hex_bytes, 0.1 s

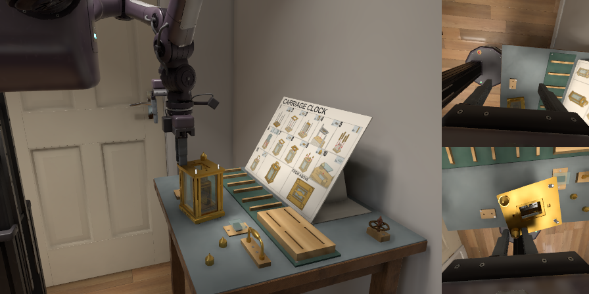R -104 261 781, -1 100 0, 33 0 -94, 24. L -153 189 970, 0 100 0, 95 0 33, 91. Base. Camera 411, 0 28 96, 100 0 0

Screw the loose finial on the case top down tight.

80080080080180088EFEE8008008008008008002B1800800800
